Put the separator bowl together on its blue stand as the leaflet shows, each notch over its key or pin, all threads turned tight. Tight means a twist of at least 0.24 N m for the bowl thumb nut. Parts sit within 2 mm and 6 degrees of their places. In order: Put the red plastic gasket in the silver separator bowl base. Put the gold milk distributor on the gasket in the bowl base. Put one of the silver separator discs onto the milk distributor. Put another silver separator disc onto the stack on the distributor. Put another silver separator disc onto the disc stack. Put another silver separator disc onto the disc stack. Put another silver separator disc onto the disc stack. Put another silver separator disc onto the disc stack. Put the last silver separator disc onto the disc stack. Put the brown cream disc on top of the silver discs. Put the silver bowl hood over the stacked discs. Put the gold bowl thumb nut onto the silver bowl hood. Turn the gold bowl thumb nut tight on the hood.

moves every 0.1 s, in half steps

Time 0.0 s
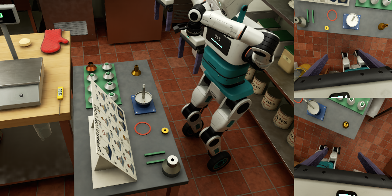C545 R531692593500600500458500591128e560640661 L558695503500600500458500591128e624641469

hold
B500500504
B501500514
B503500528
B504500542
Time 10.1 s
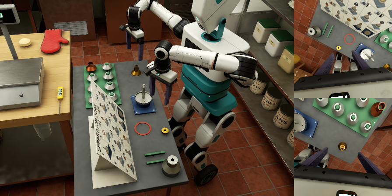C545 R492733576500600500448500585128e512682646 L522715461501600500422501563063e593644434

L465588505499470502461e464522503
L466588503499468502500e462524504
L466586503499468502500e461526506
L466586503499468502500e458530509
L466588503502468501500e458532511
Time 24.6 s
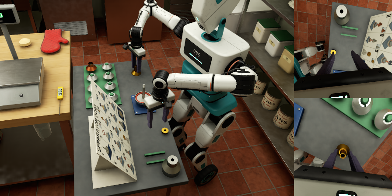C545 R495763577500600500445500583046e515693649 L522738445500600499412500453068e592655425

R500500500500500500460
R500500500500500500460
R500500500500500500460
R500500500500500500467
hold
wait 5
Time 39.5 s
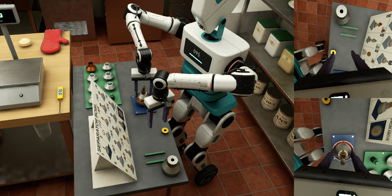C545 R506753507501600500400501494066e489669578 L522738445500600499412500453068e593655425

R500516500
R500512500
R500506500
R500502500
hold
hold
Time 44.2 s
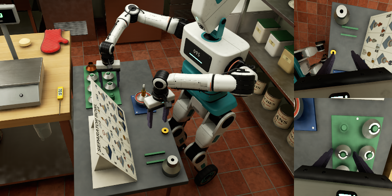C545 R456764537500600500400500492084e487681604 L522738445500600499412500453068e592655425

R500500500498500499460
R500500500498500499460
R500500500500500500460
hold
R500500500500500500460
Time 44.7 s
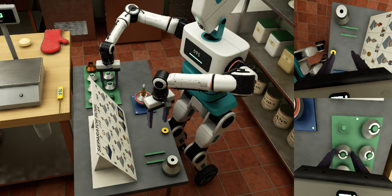C545 R456764537500600500400500492066e487682604 L522738445500600499412500453068e592655425

R500500500500500500490
R500500500500500500490
R500500500500500500490
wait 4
R500488500
R500474500
R503456497500508500500
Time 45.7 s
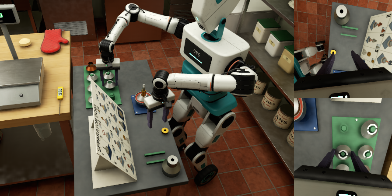C545 R457760537500600500400500492066e487681605 L522738445500600499412500453068e592655425

R510442494500518500500
R522438487500528500500
R535444478502532499500e505470489
R543450472502534499500e505466483
R548456469501536498500e506468485
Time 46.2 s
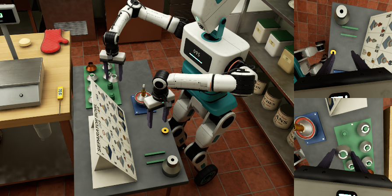C545 R465745532500600500402500521066e488673603 L522738445500600499412500453068e592655425

R552460469500536500500
R553462467500534500500
R555464465501534498500
R555466465501536498500
R556470463498536499500
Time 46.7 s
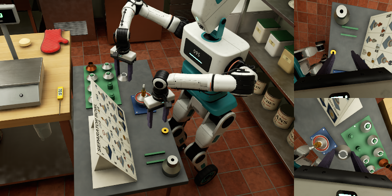C545 R480735522500600500415500553066e490666597 L522738445500600499412500453068e592655425

R557472464498534499500e510470472
R557474464501534498500e513466468
R559476464501536498500
R560482462500536500500
R560488462498534499500
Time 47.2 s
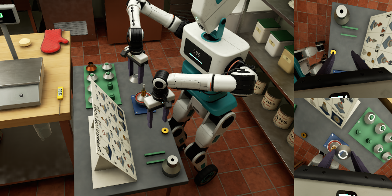C545 R496728512500600500437499578066e493657588 L522738445500600499412500453068e592655425

R557500464499534498500
R550512468501534498500
R532522480500532500500e509488473
R515526492498526499500
R505522497498518499500
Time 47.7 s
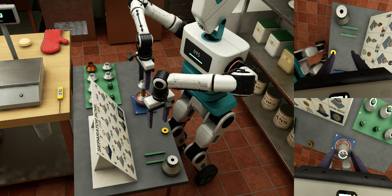C545 R506733507500600500462500592066e495654580 L522738445500600499412500453068e592655425

R500516500500512500500
R498508499500506500500
hold
hold
R500514500
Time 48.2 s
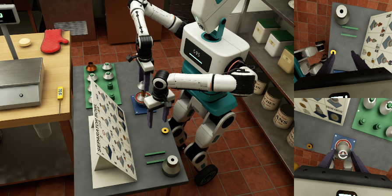C545 R506735507500600500466500594066e495655580 L522738445500600499412500453068e593655425

R500530500
R499536502500502500500
R499534502
R500532500
R502534499
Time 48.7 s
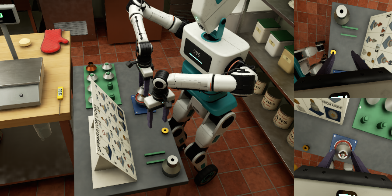C545 R506744507500600500467500594066e493658579 L522738445500600499412500453068e593655425

R500534500e496508493
R500534500e498506493
R500532500
R500530500
R500522500
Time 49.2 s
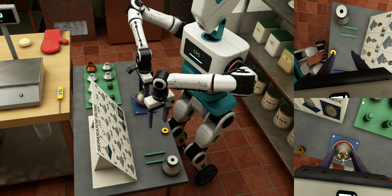C545 R506753507500600500467500594066e492661577 L522738445500600499412500453068e593655425

R500516500
R500510500
R500506500
R500504500
hold
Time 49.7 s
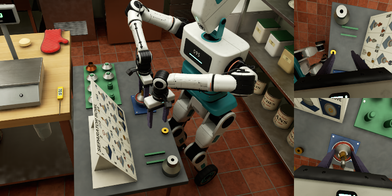C545 R506755507500600500467500594066e491663576 L522738445500600499412500453068e593655425

hold
R500500500500502500518
hold
R500500500500500500500
hold
hold
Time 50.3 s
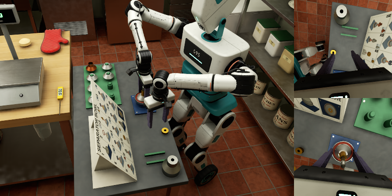C545 R506755507500600500467500594084e491663576 L522738445500600499412500453068e593655425

hold
R500494500
R500482500
R500464500
R500446500
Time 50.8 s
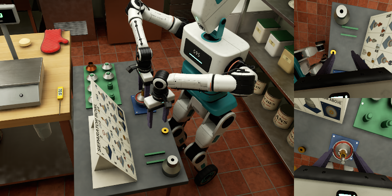C545 R506750507500600500467500594084e492661577 L522738445500600499412500453068e593655425

R500428500e513470514
R498414499500498500500e519462513
R489416511
R468430533
R449454552
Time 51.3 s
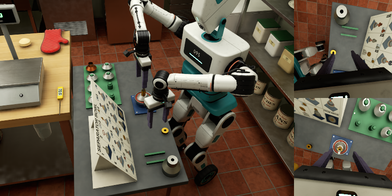C545 R501729512500600499466501594084e495654585 L522738445500600500412500453068e593655425

R437480564
R432498569e496518567
R431510570502498501500e497520564
R431514570e498524560
R431520570e499528556
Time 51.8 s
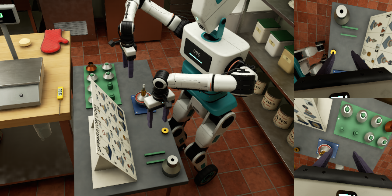C545 R482730530500600499465501594084e494659603 L522738445500600500412500453068e593655425

R432522569e500530552
R434526567e501530548
R434530567e503530542
R435534565e504530538
R437538564502498501500e504528532
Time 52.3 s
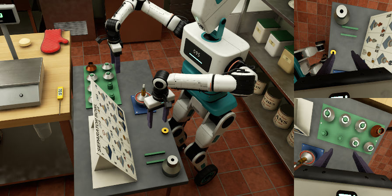C545 R464738549501600500465501594084e495668616 L522738445500600500412500453068e593656425

R440544562e503528528
R446546554e502528523
R457548542e500524516
R472544528e499518510
R486536513499500502500e500510506
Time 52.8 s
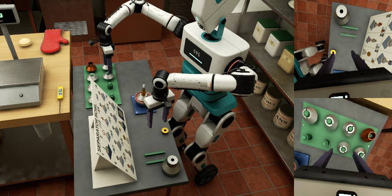C545 R452750561501600500465500593084e495675622 L522738445500600499412500453068e593655425

R495528505e499506502
R498516499e498506499
R500510500500498500500
hold
R500502500
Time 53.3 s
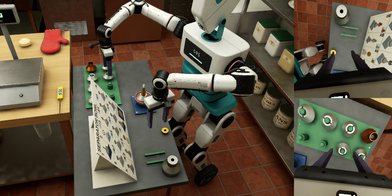C545 R452754561500600500464500593084e494676622 L522738445500600499412500453068e592655425

hold
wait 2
R501512498
R501522496
R501526496
R501526498
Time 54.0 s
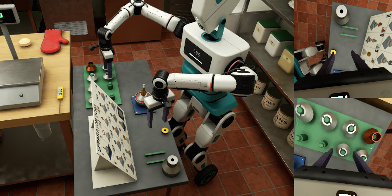C545 R452758560500600500464500593084e494678621 L522738445500600499412500453068e592655425

R500528500e496520501
R500526500e496520501
R500520500e498514501
R500510500e499508502
R500506500e500502500
